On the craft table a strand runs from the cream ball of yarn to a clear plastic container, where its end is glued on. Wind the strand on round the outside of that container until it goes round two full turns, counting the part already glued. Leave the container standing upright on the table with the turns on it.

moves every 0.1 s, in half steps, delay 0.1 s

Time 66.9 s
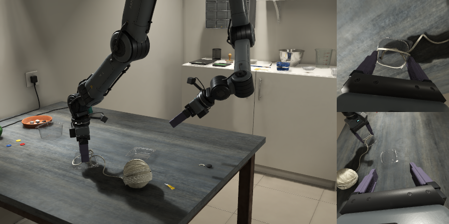C517 R505605582429564529538500593088e573531625 L416639575500600500531500405080e471527530

L497500496500506500500
L495500497
L496500499
L496500501
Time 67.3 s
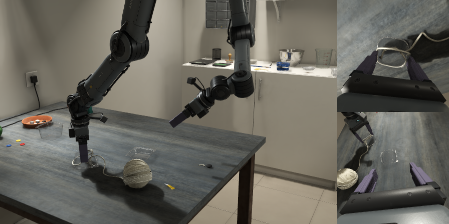C517 R505605582429564529538500593088e573531625 L416639574500600500528500404080e470527529

hold
hold
L500500500500500500497
hold
hold
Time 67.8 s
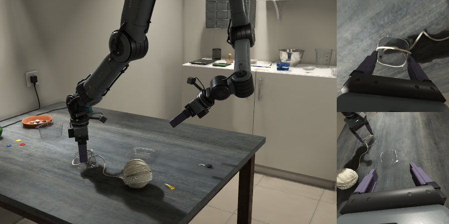C517 R505605582429564529538500593088e573531625 L415639574500600500528500404080e470527529

hold
L500500500500500500497
hold
L500500500500500500497
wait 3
L502492502
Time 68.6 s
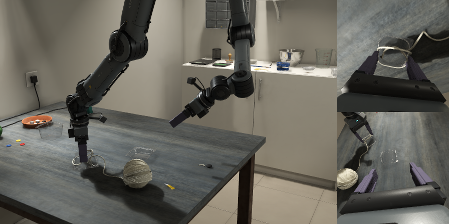C517 R505605582429564529538500593088e573531625 L415639574500600500528500404075e470527530

L505480503
L509462505
L513444506
L516426510
